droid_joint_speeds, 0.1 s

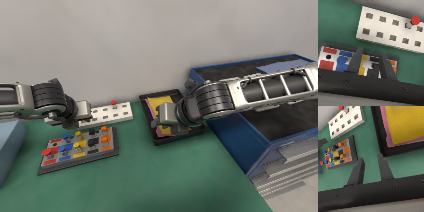R joints 93 62 -105 138 47 -55 -80, 411 -139 130, 56 32 -76, -5 -91 -42, 29. L joints 104 27 -121 98 -117 54 82, 556 106 95, 54 -3 -84, -5 -100 0, 35. Torso joints 403. Base. Head -20 40. Camera 120 -29 466, 72 -26 -64, -34 -94 0

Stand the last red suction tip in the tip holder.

[0.00, 0.00, 0.00, 0.00, 0.00, 0.00, 0.00, 0.74, -0.18, -0.52, 0.18, -0.83, 0.33, -0.02, -0.38, 0.68, 0.000, 0.000, 0.000, 0.00, 0.00, 0.00]
